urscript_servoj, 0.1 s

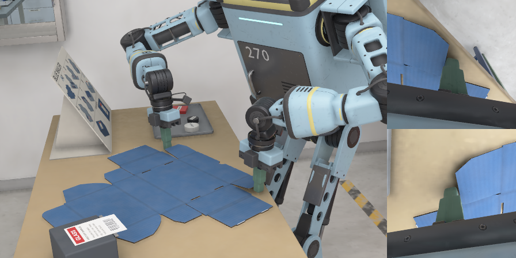R joints 82 49 -86 121 65 -79 72, 379 -186 813, 0 9 -100, 1 100 9, 0. L joints 87 53 -91 120 69 -75 68, 383 212 815, -1 -9 -100, 1 100 -9, 0. Torso joints 448. Base. Camera 1318 1111 1487, -59 -72 -36, -76 64 -5
servoj([1.4267, 0.8620, -1.5017, 2.1049, 1.1374, -1.3756, 1.2620]) # right
rq_move(255) # right
servoj([1.5184, 0.9316, -1.5954, 2.0915, 1.2064, -1.3023, 1.1830]) # left
rq_move(255) # left
set_torso([0.448])
set_base([0.000, 0.000, 0.0000])

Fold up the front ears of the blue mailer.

servoj([1.4067, 0.8864, -1.4774, 2.1077, 1.1622, -1.3114, 1.2306]) # right
servoj([1.4976, 0.9608, -1.5713, 2.0929, 1.2405, -1.2342, 1.1413]) # left
set_base([0.000, 0.000, 0.0001])
